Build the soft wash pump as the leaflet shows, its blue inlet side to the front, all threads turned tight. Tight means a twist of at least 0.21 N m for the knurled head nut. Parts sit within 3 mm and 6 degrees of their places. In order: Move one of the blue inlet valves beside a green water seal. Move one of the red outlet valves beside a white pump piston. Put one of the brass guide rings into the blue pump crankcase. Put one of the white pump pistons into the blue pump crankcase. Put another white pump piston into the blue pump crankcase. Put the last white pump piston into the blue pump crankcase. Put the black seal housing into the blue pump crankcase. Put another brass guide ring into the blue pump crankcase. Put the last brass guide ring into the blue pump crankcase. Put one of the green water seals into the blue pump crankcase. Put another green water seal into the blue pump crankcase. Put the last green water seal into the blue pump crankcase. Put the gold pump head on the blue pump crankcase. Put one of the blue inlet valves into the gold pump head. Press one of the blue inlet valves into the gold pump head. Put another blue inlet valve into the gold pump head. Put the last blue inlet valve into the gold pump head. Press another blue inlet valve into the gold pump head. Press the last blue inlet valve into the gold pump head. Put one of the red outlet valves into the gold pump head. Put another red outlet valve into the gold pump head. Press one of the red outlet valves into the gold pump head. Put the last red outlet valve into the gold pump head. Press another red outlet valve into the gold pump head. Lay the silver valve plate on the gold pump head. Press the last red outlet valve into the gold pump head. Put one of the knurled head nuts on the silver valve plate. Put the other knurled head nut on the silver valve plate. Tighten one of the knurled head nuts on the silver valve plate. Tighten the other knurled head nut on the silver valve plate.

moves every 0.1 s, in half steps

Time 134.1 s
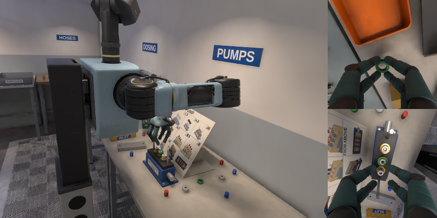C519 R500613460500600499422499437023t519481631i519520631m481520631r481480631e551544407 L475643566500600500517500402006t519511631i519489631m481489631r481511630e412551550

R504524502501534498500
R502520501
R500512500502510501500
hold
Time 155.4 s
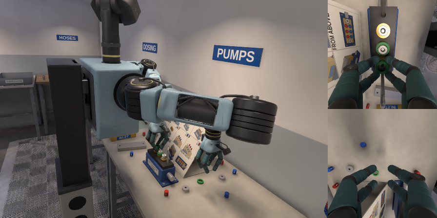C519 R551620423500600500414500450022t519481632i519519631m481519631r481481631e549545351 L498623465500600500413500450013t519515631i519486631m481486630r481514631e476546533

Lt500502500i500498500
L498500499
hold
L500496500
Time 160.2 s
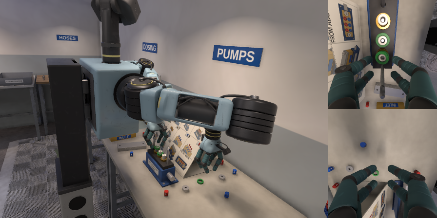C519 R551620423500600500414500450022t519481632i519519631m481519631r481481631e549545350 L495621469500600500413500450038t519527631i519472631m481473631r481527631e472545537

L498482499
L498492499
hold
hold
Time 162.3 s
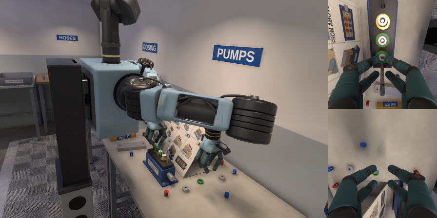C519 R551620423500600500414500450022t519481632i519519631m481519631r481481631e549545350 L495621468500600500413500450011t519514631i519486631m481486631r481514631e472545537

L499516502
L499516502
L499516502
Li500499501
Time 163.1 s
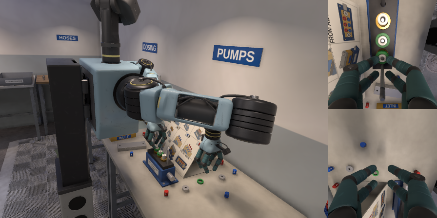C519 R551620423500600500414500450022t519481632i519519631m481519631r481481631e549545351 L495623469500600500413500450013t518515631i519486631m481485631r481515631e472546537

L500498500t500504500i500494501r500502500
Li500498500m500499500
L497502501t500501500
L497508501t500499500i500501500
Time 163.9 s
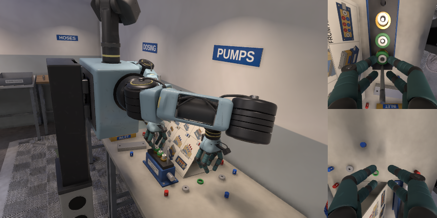C519 R551620423500600500414500450022t519481632i519519631m481519631r481481631e549545351 L495624469500600500413500450018t518517631i519483631m481483631r481516631e472547536

L500522500
L500522500
hold
L497514501t501498500
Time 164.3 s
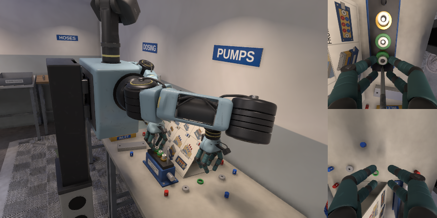C519 R551620423500600500414500450022t519481632i519519631m481519631r481481631e549545351 L496625468500600500413500450020t518519631i519482631m481483631r481516631e472548536

Li500502500
Lt501497500
Lt500497500
Li500503500
R500502504 L497510501t500501500i500499500m500497500r500504500
R498500512500496500500 L497508501
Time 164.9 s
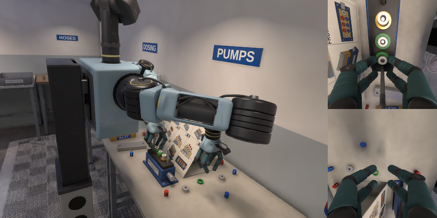C519 R551620423500600500414500450022t519481632i519519631m481519631r481481631e549545351 L495625468500600499413500450021t519519631i519481631m481482631r481518631e472548536

R498516524500488500500 L499504502t500501500i500499500
R497542539500478500500 L499500502i500499500
R495568552500470500500 L497496501
R495584561500464500500 L497492501i500499501
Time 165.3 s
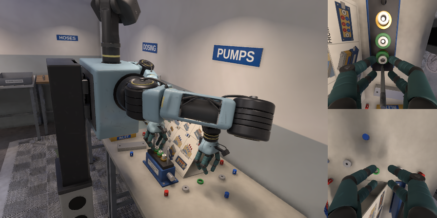C519 R551627429499600500421499439022t519481632i519519631m481519631r481481631e552546357 L495625469500600500413500450022t519519631i519481631m481480631r481520631e472547536

R495584565501464498500 L498478499e495460504
R495574565501466498500 L498460499t500501500
R494560554501472498500 L501432503500498500500
R495550536503480499500 L502408510500494500500
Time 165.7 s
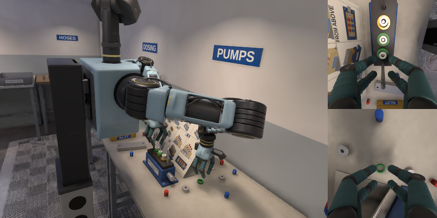C519 R550638439499600499433499426022t519481632i519519631m481519631r481481631e555552371 L496617469500600500414500450024t519520631i519480632m481480631r481520631e472543537

R497538519 L508400532500484500500t500511500i500489500m500489500r500511500
L516410559500472500500t500523500i500477500m500477500r500523500
L525432586500460500500
L529454606500454500500i500485499
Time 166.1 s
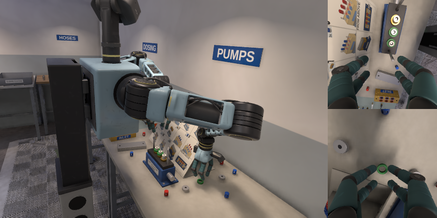C519 R550642441500600500436500423022t519481632i519519631m481519631r481481631e555554374 L499602479500600500423500436063t519541632i519461632m481462632r481539632e462536542

L530472618500452500500
L528484622502452501500
L514496623502450501500
L491508620502450501500
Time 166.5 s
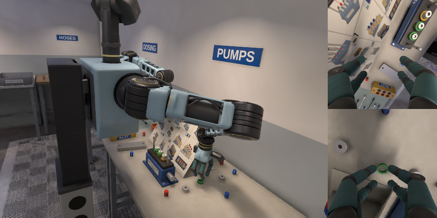C519 R550642441500600500436500424022t519481632i519519631m481519631r481481631e555554374 L503599499500600499443499418070t519543631i519457631m481458631r481543631e448536549

L465522613502450501500
L442530605502452501500
L423538593502452501500
L411542582503452499500
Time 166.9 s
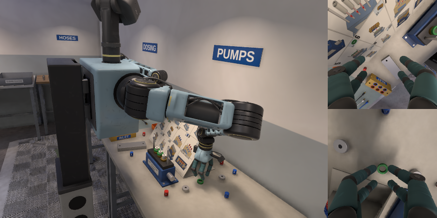C519 R550642441500600500436500424022t519481632i519519631m481519631r481481631e555554374 L493603516500600499468499405070t519543631i519457631m481458631r481543631e429540552

L403546571503450499500
L396548563502450501500
L394548554502452501500
L391548551501452503500
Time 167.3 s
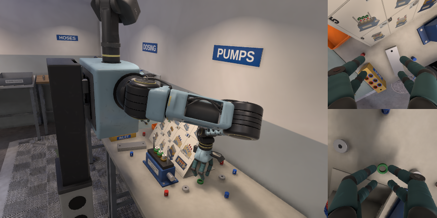C519 R550642441500600500436500424022t519481632i519519631m481519631r481481631e555554374 L477611526501600499495499400070t519543631i519457631m481458631r481543631e407546549

L391548546502452501500e370530433
L390550541501450503500e373530423
L390550536502450501500
L390550536502452501500
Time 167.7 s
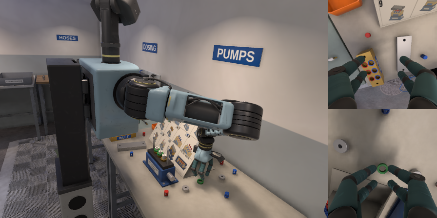C519 R550642441500600500436500424022t519481632i519519631m481519631r481481631e555555374 L458618534501600500523499403070t519543631i519457631m481458631r481543631e386551537

L394552534502452501500
L399554532501454503500e422506408
L416554525501462503500e442502426
L440550518502472501500e465504447
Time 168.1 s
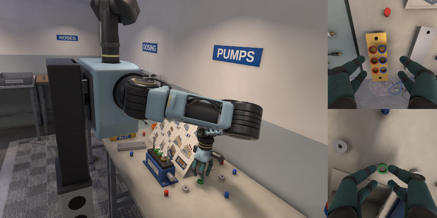C519 R550642441500600500436500424022t519481632i519519631m481519631r481481631e555555374 L442627539500600500546500411070t519543631i519457631m481458631r481543631e373552523

L466540509502484501500
L485526503
hold
hold
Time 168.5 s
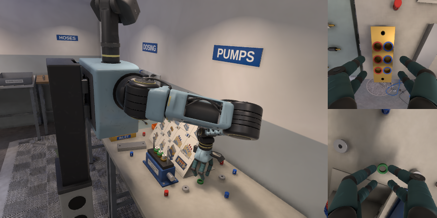C519 R550642441500600500436500424022t519481632i519519631m481519631r481481631e555555374 L439631540500600500550500414070t519543631i519457631m481458631r481543631e371552520

hold
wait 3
R502504496 L503504499
hold
hold
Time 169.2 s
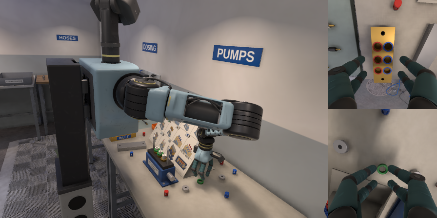C519 R550642441500600500436500424022t519481632i519519631m481519631r481481631e555555374 L439631540500600500550500413070t519543631i519457631m481458631r481543631e371552521

hold
hold
R498518499
R498532499
R498546499
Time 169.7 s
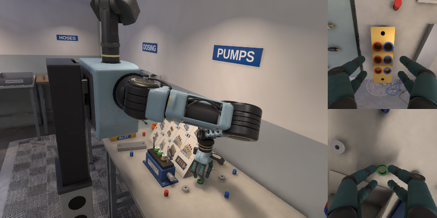C519 R550645441500600500436500424022t519481632i519519631m481519631r481481631e555556374 L439631540500600500550500413070t519543631i519457631m481458631r481543631e371552521

R500548500
R500538500
R498526499t500506499i500496500m500496500r500504500
R500514500
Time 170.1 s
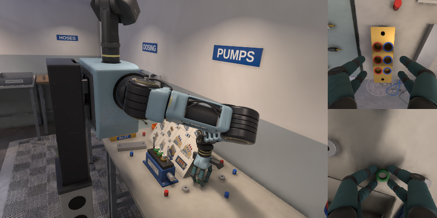C519 R550650441500600500436500424018t519483631i519518631m481518631r481482631e555559376 L439631540500600500550500413070t519543631i519457631m481458631r481543631e371552521

Rt500506499m500496500r500505500e504480497
R499508497t500504500i500496500m500496500r500505500
Rm500496500 L504502497
Ri500496500m500496500r500504500
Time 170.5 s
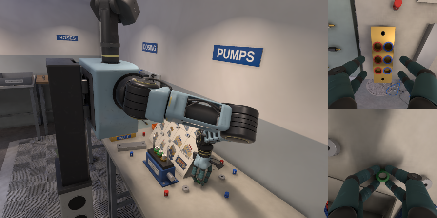C519 R550650441500600501436500423009t519488631i519513631m481513631r481487631e555558377 L439631540500600500550500413070t519543631i519457631m481458631r481543631e371552521

Rt500502499i500498499m500498499r500503499
R497502496m500498499
R497496496i500498499
R499484497
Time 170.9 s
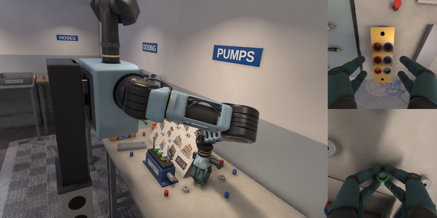C519 R550650441500600500436500423007t519489630i519512630m481512630r481488630e555558376 L440631540500600500550500413070t519543631i519457631m481458631r481543631e371552521

R501472498t500501500
R501466498
R500464500i500499500
R500474500
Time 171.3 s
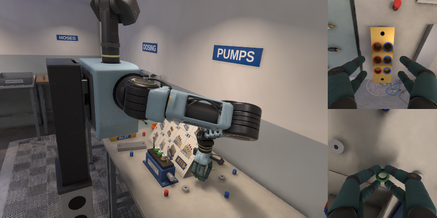C519 R550644441500600500436500424006t519489630i519512630m481512630r481488630e555555375 L440630540500600500550500413070t519543631i519457631m481458631r481543631e371552521

hold
hold
hold
hold
L501516498
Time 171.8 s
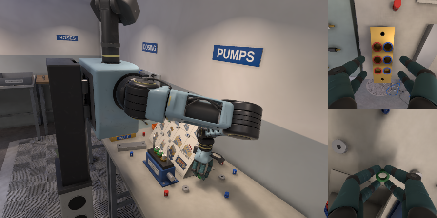C519 R550643441500600500436500424006t519489630i519512630m481512630r481488630e555555374 L440631540500600500550500413070t519543631i519457631m481458631r481543631e371552521

L501528498
L501538498
L501540498
hold
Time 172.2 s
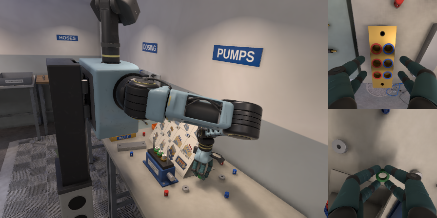C519 R550643441500600500436500424006t519489630i519512630m481512630r481488630e555555374 L440636540499600500550500413070t519543631i519457631m481458631r481543631e373552523

L501516498
L501508498
hold
hold
hold
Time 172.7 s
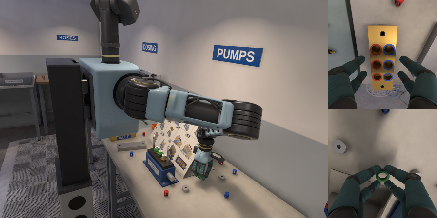C519 R550643441500600500436500424006t519489630i519512630m481512630r481488630e555555374 L440637540500600500550500413070t519543631i519457631m481458631r481543631e373552524

R500478500 L501516498e499484502
R498452499 L501528498e510478515
R500416500 L501538498e514474521
R498394499500498500500 L503538499e514476521
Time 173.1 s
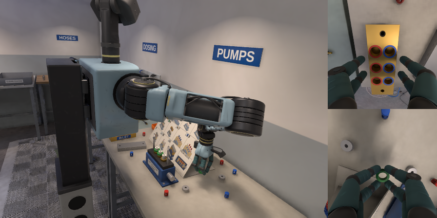C519 R550634441500600500436500424006t519489630i519512630m481512630r481488630e556551372 L440641540499600500550500413070t519543631i519457631m481458631r481543631e376549527

R496392500500490500500 L501532498
R490406502498482499500 L501522498t500495500i500506500m500505500r500495500
R486430504497470501500 L501514498t500488500i500512500m500511500r500489500
R485454508499460502500 Li500512500m500511500r500489500
